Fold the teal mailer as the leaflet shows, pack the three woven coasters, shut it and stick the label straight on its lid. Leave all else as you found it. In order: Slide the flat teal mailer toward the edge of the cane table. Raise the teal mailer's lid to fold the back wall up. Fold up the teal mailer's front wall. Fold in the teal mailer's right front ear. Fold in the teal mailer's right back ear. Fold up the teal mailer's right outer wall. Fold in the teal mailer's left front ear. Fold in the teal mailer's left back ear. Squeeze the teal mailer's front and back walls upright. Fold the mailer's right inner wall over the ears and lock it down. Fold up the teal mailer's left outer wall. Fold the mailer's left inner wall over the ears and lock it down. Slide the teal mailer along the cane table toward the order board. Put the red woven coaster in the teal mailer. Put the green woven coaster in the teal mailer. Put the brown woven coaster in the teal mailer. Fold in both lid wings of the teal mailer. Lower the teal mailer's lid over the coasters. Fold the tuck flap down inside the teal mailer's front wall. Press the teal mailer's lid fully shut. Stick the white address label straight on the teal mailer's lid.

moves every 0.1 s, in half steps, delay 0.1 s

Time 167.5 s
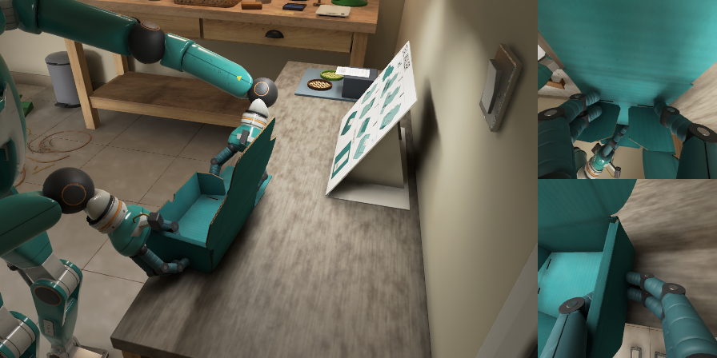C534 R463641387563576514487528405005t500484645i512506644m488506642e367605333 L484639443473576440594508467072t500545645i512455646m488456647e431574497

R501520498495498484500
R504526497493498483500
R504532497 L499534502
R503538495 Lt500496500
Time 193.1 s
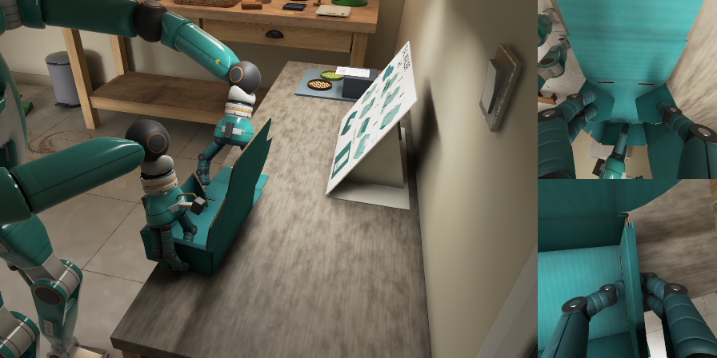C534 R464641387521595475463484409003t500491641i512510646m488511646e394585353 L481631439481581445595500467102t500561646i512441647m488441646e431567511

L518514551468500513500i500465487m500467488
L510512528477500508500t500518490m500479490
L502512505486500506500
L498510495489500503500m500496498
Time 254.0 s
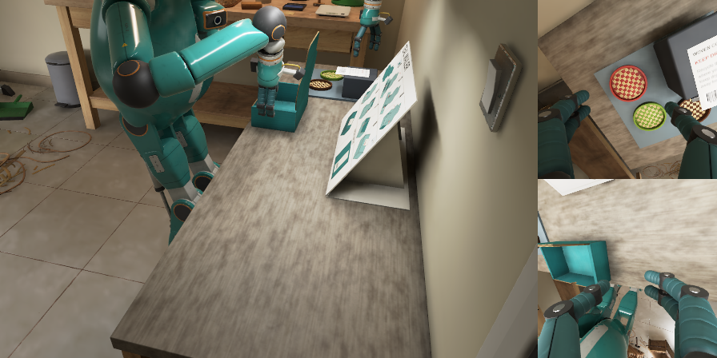C534 R505610496504593538477538410047t500467645i512531646m488532647e437578444 L594614633500600500431500427104t500561645i512440647m488440647e524548659

L500566500
L501564498
L500562500
L498560499
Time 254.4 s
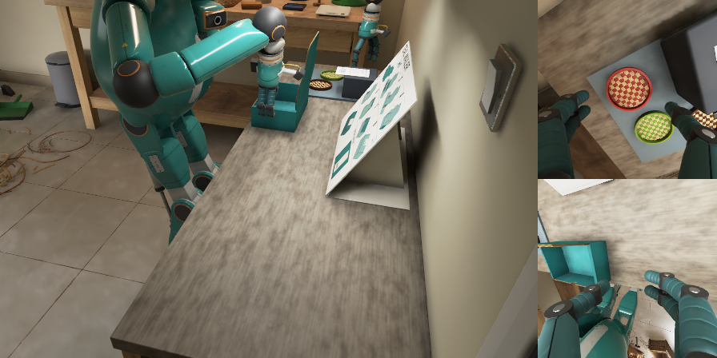C534 R505610496504593538477538410047t500467645i512531646m488532647e437578444 L594626633500600500431500427104t500561646i512440647m488440647e525554657

L500548500
L500532500
L500514500
L499508497
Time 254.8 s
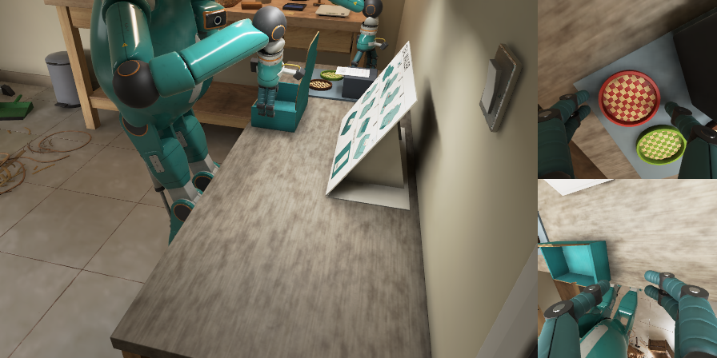C534 R505610496504593538477538410047t500467645i512531646m488532647e437578444 L594637633500600500432500427104t500561646i512440647m488440647e525560655

hold
hold
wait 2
L500502500
L500504500
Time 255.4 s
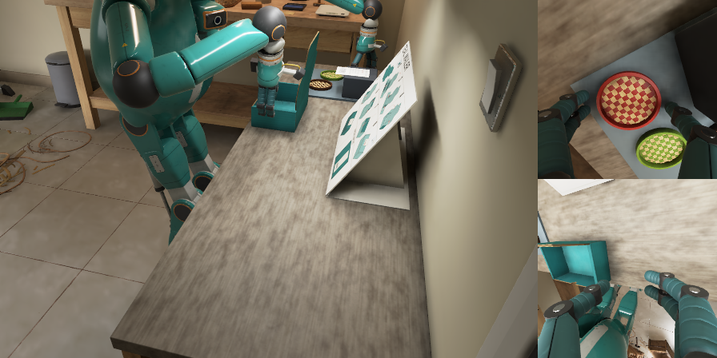C534 R505610496504593538477538410047t500467645i512531646m488532647e437578444 L594638633500600500431500427104t500561646i512440647m488440647e525560655

L500506500
Lt500495500i500504500m500504500
L500502500t500487500i500511500m500511500
Li500511500m500511500
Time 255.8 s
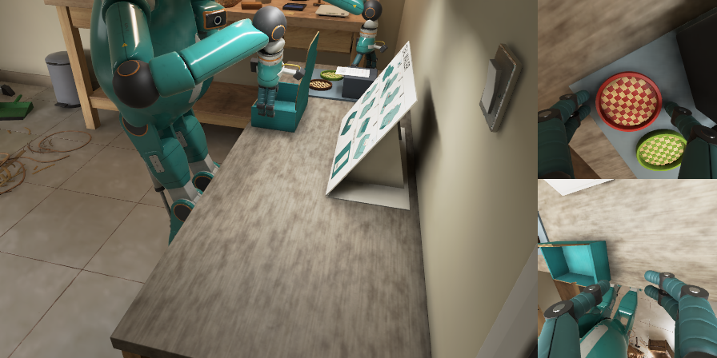C534 R505610496504593538477538410047t500467645i512531646m488532647e437578444 L594638633500600500431500427102t500560646i512441647m488441647e525561654

Lt500492500i500511500m500511500
Lt500503500i500505500m500499500
L499502502i500501500m500501500
L500504500t500498501i500502500m500503500
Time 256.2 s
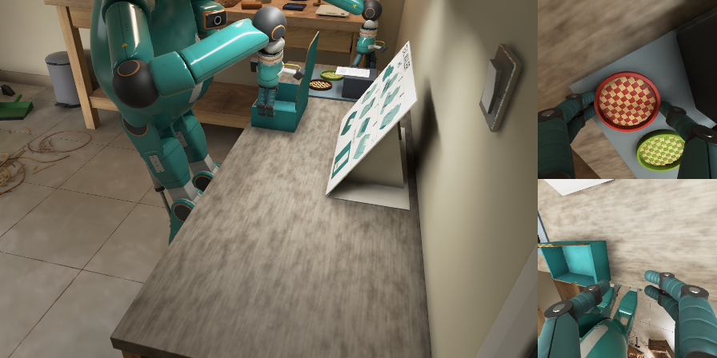C534 R505610496504593538477538410047t500467645i512531646m488532647e437578444 L594638633500600500431500427087t500554646i512450647m488449647e525561654

L500506500t500495501i500504500m500506500
Lt500494500i500508500m500509500
Lt500492500i500509500m500509500
hold
Lt500491500i500509500m500508500
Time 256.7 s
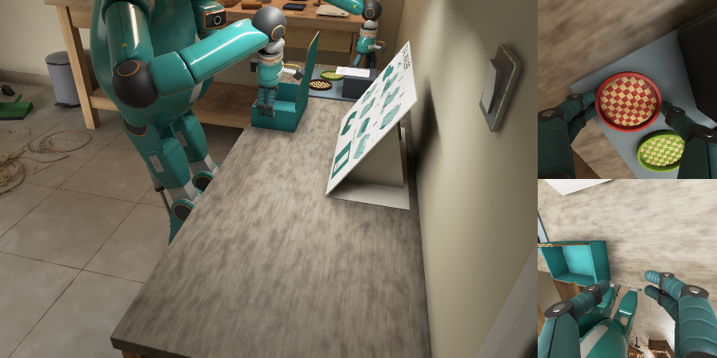C534 R505610496504592538477538410047t500467645i512531646m488532647e437578444 L594639633501600500432501427084t500553646i512451646m488451646e525561654

hold
hold
L498504499
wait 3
L498492499
L498476499
L500438500
L496410495
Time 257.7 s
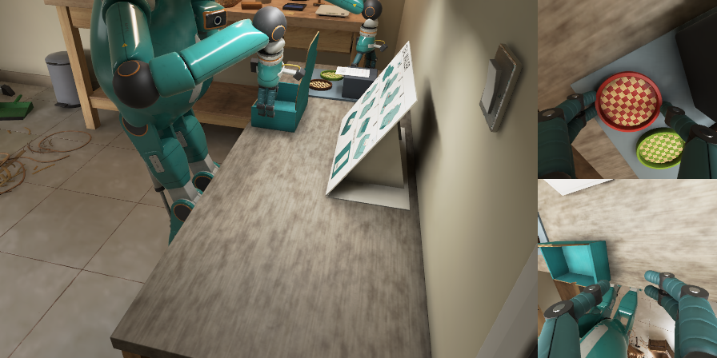C534 R505610496504593538477538410047t500467645i512531646m488532647e437579444 L594637633500600500431500427084t500553646i512452646m488452646e525559655

L477402488498506499500
L452420475498510499500
L429448464499514497500
L413474456501514498500
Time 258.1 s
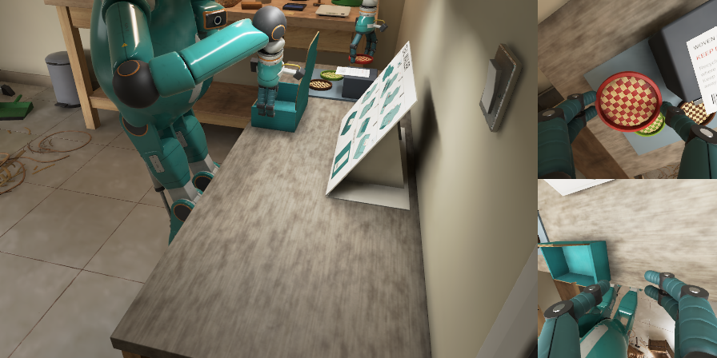C534 R505610496504592538477538410047t500467645i512531646m488532647e437578444 L589618630501600500429501430084t500553646i512452646m488452646e522548664

L404490451499516497500
L403496448499516497500
L402498450498516499500
L402498450498516499500
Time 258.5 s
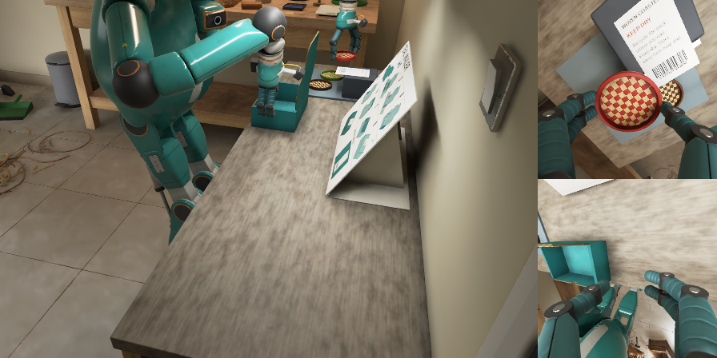C534 R505610496504592538477538410047t500467645i512531646m488532647e437578444 L569614621504600500422503438084t500553646i512452646m488452646e517542675

L402498450498516499500e492484511
L404496451499516497500
L404496451499516497500
L405496449499516497500
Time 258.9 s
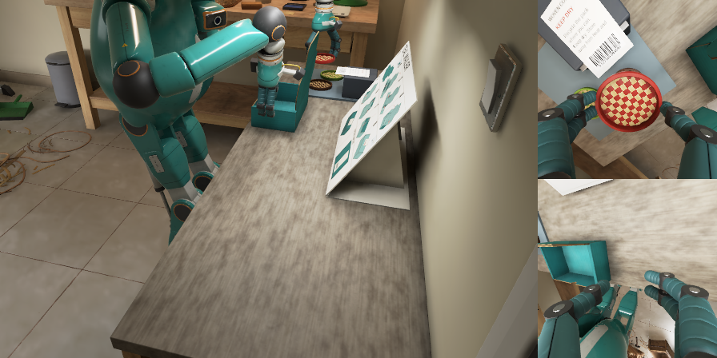C534 R505610496504592538477538410047t500467645i512531646m488532647e438579444 L546614609507600499414506449084t500553646i512452646m488452646e515539678

L408500444500514500500
L413500438500512500500
L422502426
L433504417e539508419
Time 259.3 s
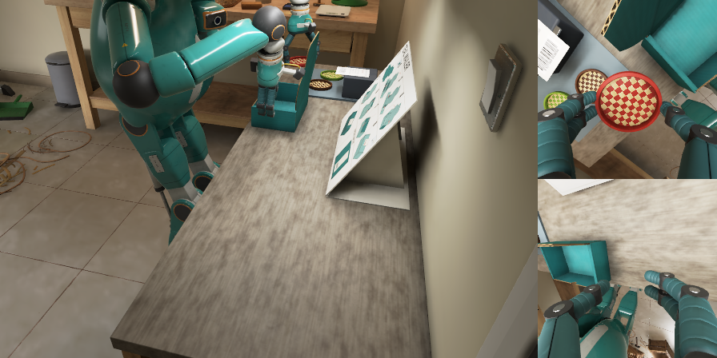C534 R505610496504593538477538410047t500467645i512531646m488532647e438579444 L529613599509600498410507457084t500553646i512452646m488452646e518539673

L450508407e539510403
L463510401e534514394
L472512396e529518391
L476510396
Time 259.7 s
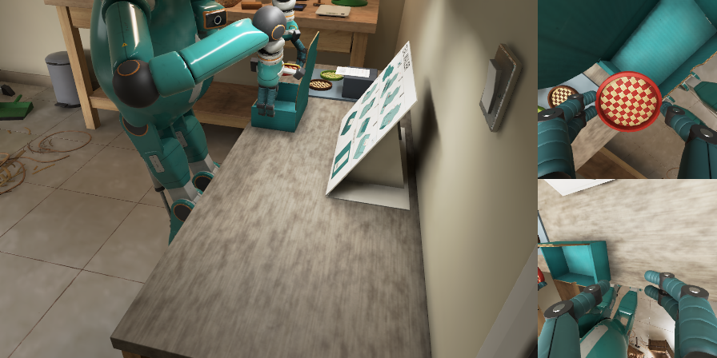C534 R505610496504593538477538410047t500467645i512531646m488532647e437578444 L516615577508600498410507458084t500553646i512452646m488452646e527543647

L479510403
L481508413498502499500
L486506441
L495502472
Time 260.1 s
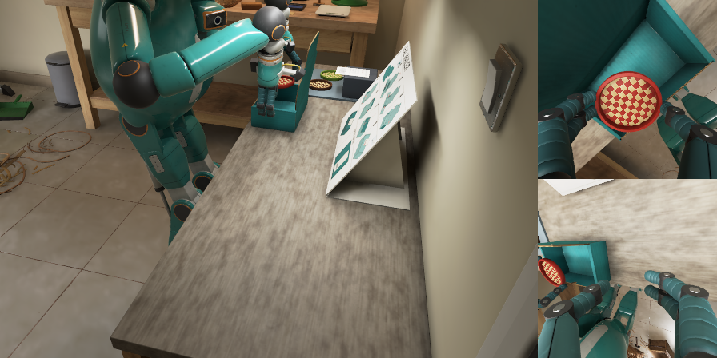C534 R505610496504593538477538410047t500467645i512531646m488532647e438578444 L512617559508600498410507458084t500553646i512452646m488452646e528545630

L499500493
hold
hold
hold
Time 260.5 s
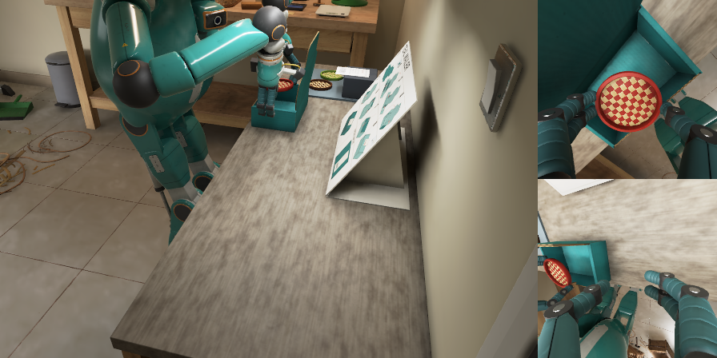C534 R505610496504593538477538410047t500467645i512531646m488532647e437578444 L512617555509600498409507458084t500553646i512452646m488452646e528546627

L503528499501500503500t500483500i500514500m500514500
L507554499502500505500t500473497i500522498m500522498
L507566499502498505500t500468496i500525497m500525497
L505562498500498504500t500466496i500526497m500525497
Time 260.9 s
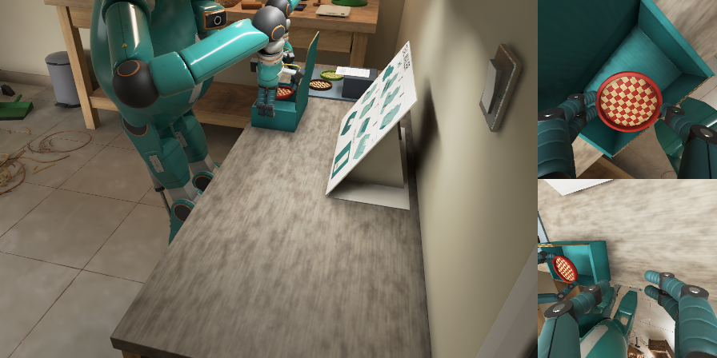C534 R505610496504593538477538410047t500467645i512531646m488532647e437579444 L513626555506600499409505458082t500552645i512453646m488453647e528552626

L503562499500500504500
L502560501502500505500m500525497
L500542500
L500522500
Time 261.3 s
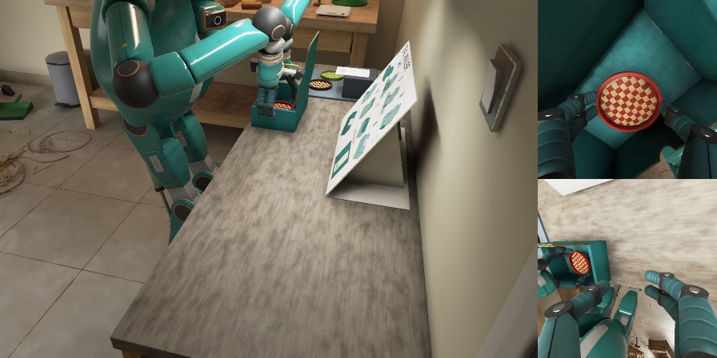C534 R505610496504593538477538410047t500467645i512531646m488532647e437578444 L513638555502600500410502457082t500552645i512453646m488453646e527559626

L500510500
L500508500t500475498i500520498m500519498
L500506500t500491500i500507500m500507500
Lt500501500i500499500m500499500
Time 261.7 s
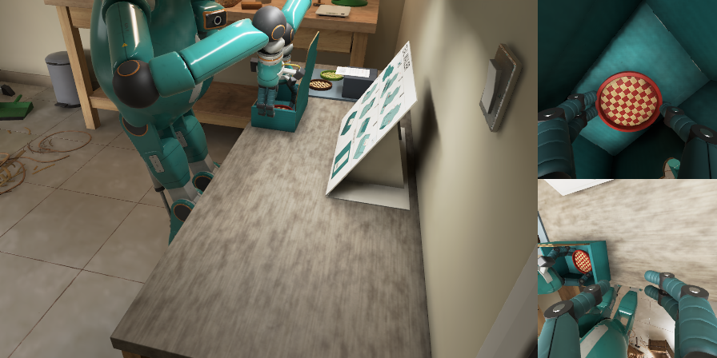C534 R505610496504593538477538410047t500467645i512531646m488532647e437578444 L513640555502600499410502457082t500552645i512453646m488453646e527561625

Lt500502500i500498500m500498500
Lt500503500i500497500m500497500
Lt500503500i500496500m500496500
Lt500503500i500495500m500494500
Lm500493500
Lt500499500
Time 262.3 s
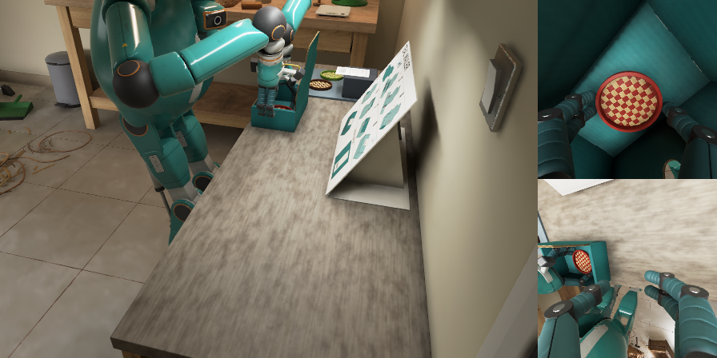C534 R505610496504593538477538410047t500467645i512531646m488532647e437578444 L513640555502600499410502457091t500557645i512448647m488449646e527561625

Lm500498500
Lm500501500
hold
L500498500
L500486500
L500472500499500497500
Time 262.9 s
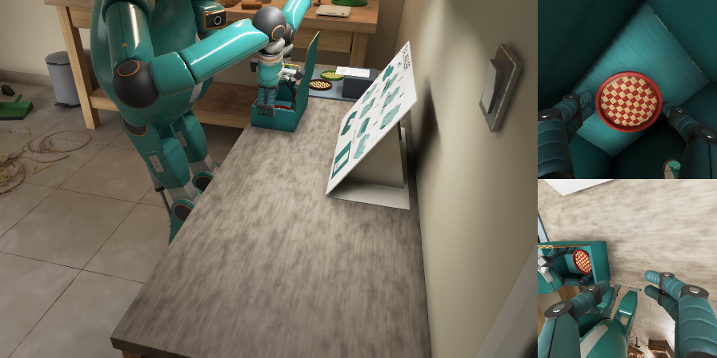C534 R505610496504593538477538410047t500467645i512531646m488532647e437578444 L513640555502600499410502457093t500556645i512446647m488445646e527561625

L498454499498500495500t500499500
L496442500
L495436502500500496500
L495436504500500496500t500504500i500495500m500496500
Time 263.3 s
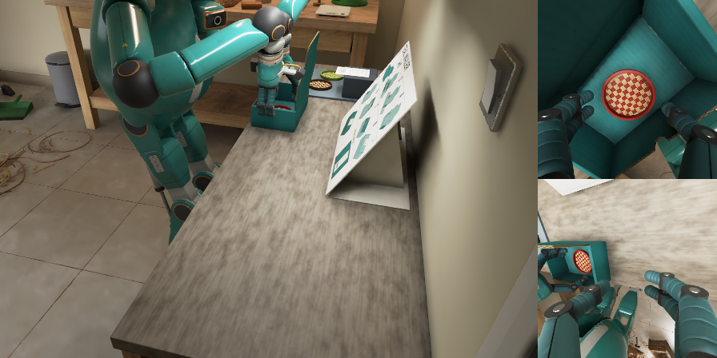C534 R505610496504592538477538410047t500467645i512531646m488532647e437578444 L513631555505600498410504457093t500556645i512446647m488445646e528555626

L500428513499500497500t500506500i500494500m500495500e502448517
L505424530t500505500
L511444560
L515474587
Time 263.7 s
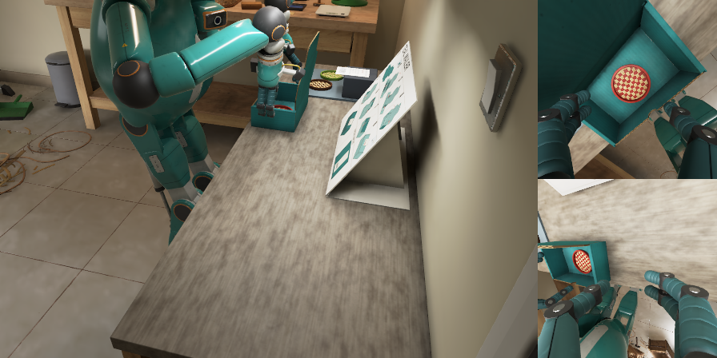C534 R505610496504592538477538410047t500467645i512531646m488532647e437578444 L512616558507600498410506457102t500560645i512441647m488441647e528545630

L519494601
L519500601
L522502598502498501500
L528504597502496501500
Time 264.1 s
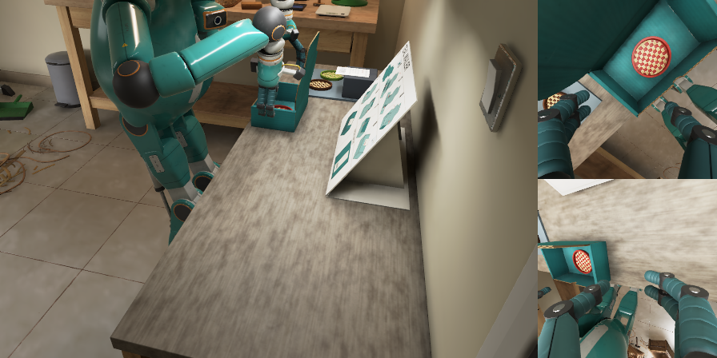C534 R505610496504592538477538410047t500467645i512531646m488532647e437579444 L517612581507600498410505457103t500561645i512441647m488441647e524541657

L539504593501494503500e461486595
L549504590501494503500e457484584
L559502584501492503500e459488569
L565502578503492504500
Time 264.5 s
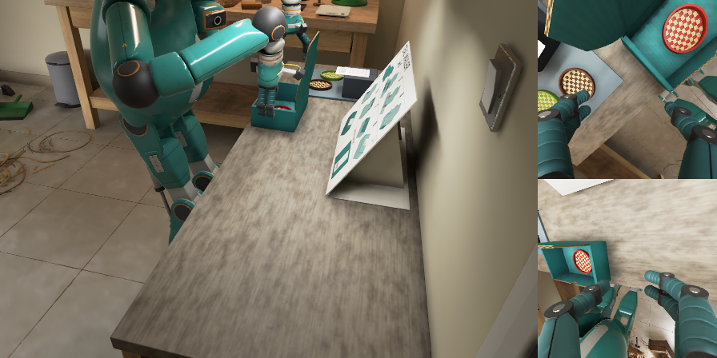C534 R505610496504592538477538410047t500467645i512531646m488532647e437579444 L524613598506600498411504454103t500561645i512441647m488441647e518539672

L572502573503492504500
L576504570501490503500
L579504569502490501500
L579502569502492501500
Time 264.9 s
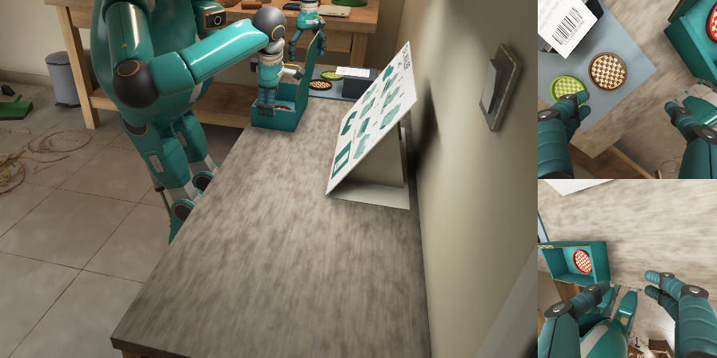C534 R505610496504592538477538410047t500467645i512531646m488532647e437579444 L539614614503600499414502448103t500561645i512441647m488441647e511538683

L578502567501492503500
L578502567501492503500
L571502563502492501500
L565502557502492501500e503500495
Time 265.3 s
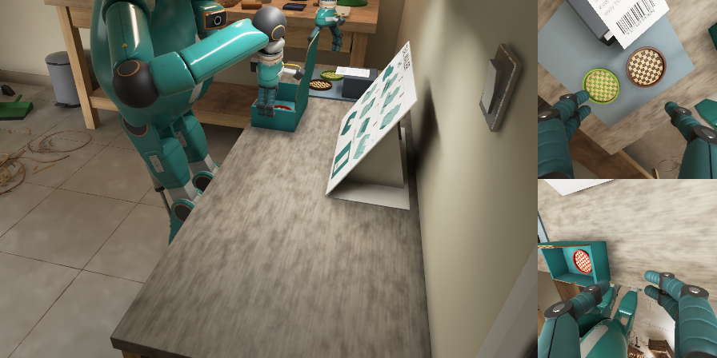C534 R505610496504593538477538410047t500467645i512531646m488532647e437579444 L556614628501600499418500443103t500561645i512441647m488441647e509540685

L543500539
L522498519
L506504506
hold
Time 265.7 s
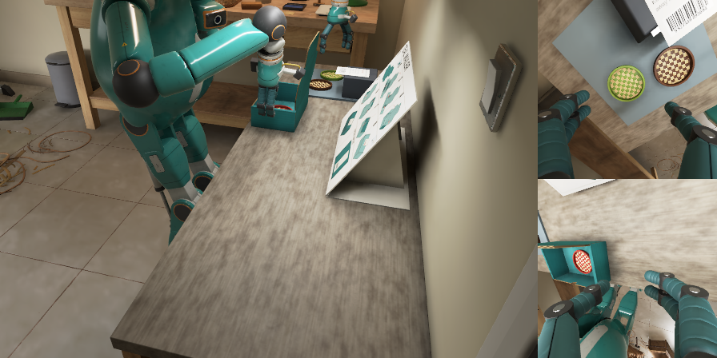C534 R505610496504593538477538410047t500467645i512531646m488532647e437578444 L566614637500600500420500440103t500561645i512441647m488440647e510540684

hold
hold
hold
L500526500
L501552498
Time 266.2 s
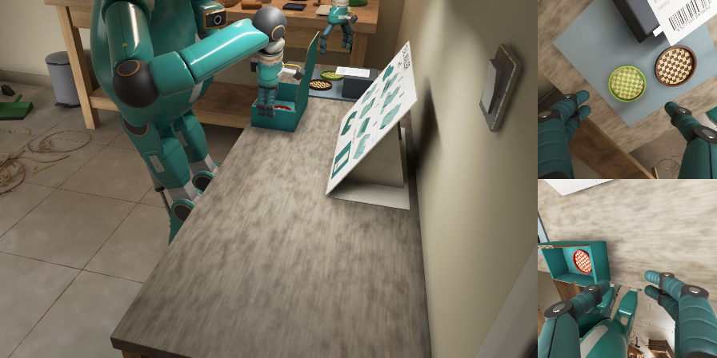C534 R505610496504593538477538410047t500467645i512531646m488532647e437578444 L566615637500600500420500441103t500561645i512441647m488440647e510541684

L501566498
L503562499
L500564500
L499560502
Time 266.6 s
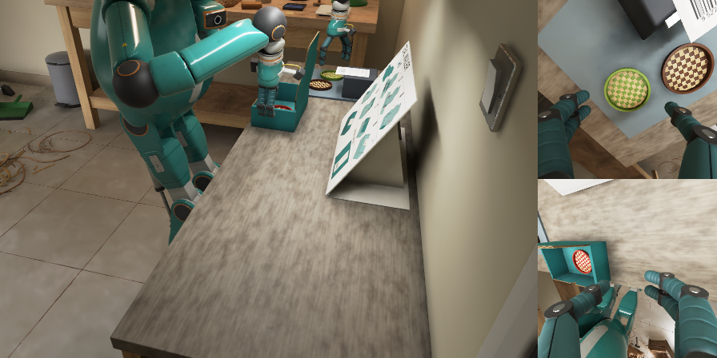C534 R505610496504593538477538410047t500467645i512531646m488532647e437578444 L566628637500600500420500440103t500561645i512441647m488440647e512547682

L499548502
L500530500
L500516500
L500508500
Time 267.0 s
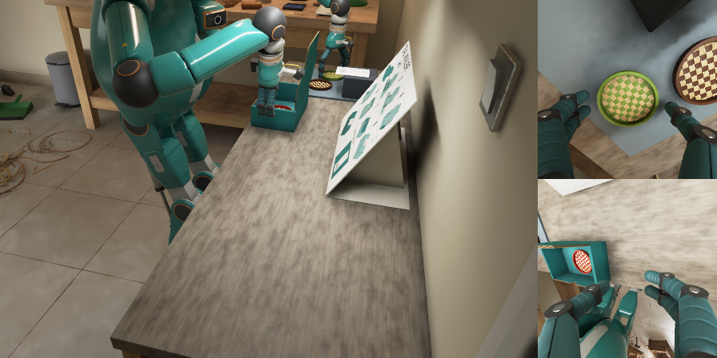C534 R505610496504593538477538410047t500467645i512531646m488532647e437578444 L566637637500600500420500440103t500561645i512441647m488440647e513551681

hold
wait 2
L500502500
L500504500
L500506500
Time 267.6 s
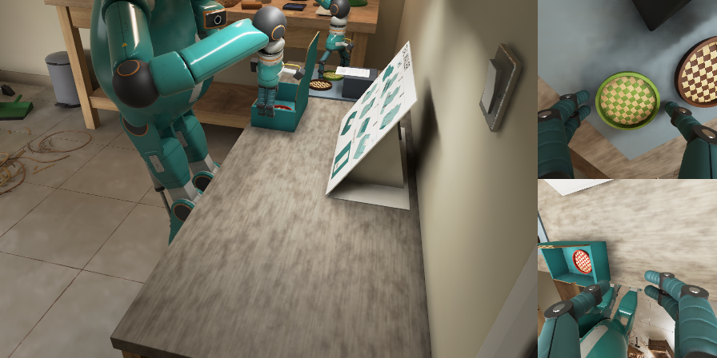C534 R505610496504593538477538410047t500467645i512531646m488532647e437578444 L566638637500600500420500440103t500561645i512441647m488440647e513551681

L500504500t500494500i500504500m500504500
L500502500t500486500i500512500m500512500
Li500512500m500512500
Li500512500m500512500
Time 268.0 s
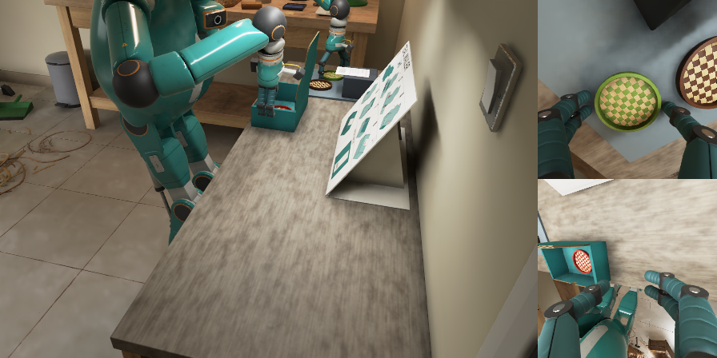C534 R505610496504593538477538410047t500467645i512531646m488532647e437578444 L566639637500600500420500440088t500552645i512447647m488447647e513552681

Lt500507500i500501500m500501500
L500504500t500503501i500502501m500502501
Lt500496501i500503501m500504501
Lt500491500i500509500m500509500
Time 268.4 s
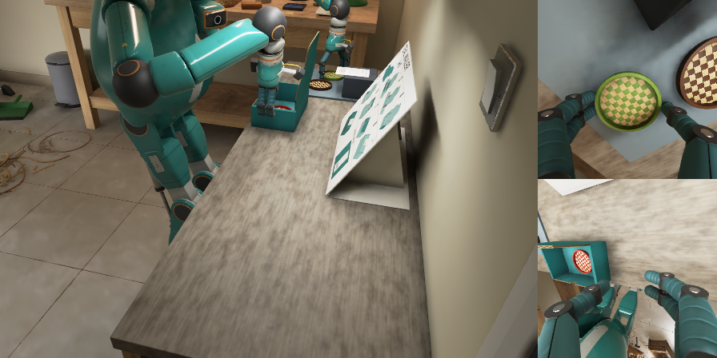C534 R505610496504593538477538410047t500467645i512531646m488532647e437578444 L567639637500600500420500440088t500555646i512450646m488450646e513552681

hold
L498506499t500493500i500509500m500509500
Lt500492500i500509500m500509500
hold
Lm500509500
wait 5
L496492498
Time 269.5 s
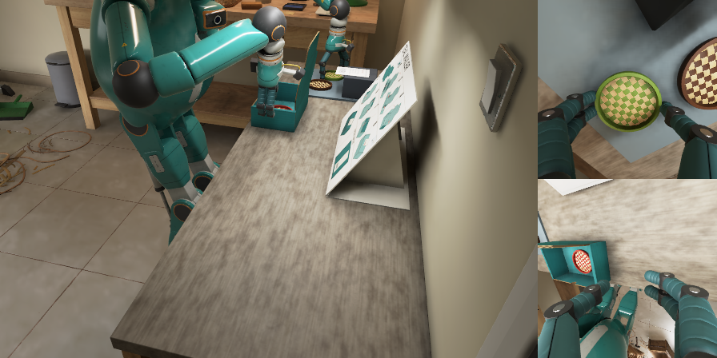C534 R505610496504592538477538410047t500467645i512531646m488532647e437578444 L567639637501600500420501440084t500553646i512451646m488451647e513552681

L496476498
L500436500
L497406496
L479404480498504499500
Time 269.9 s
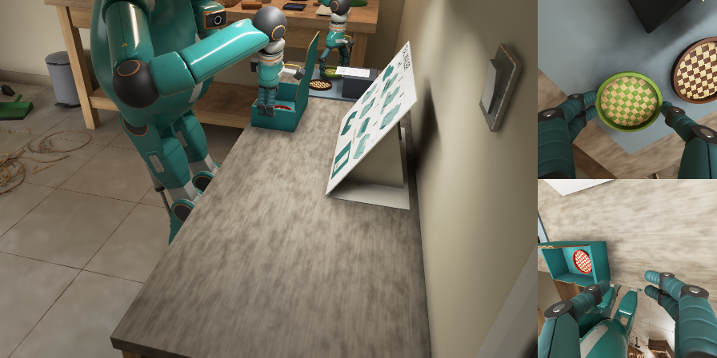C534 R505610496504593538477538410047t500467645i512531646m488532647e437578444 L566630637500600500420500440084t500553645i512452647m488452647e511546683

L455422460499508497500
L435448443499510497500
L423472432499510497500
L418490429499510497500
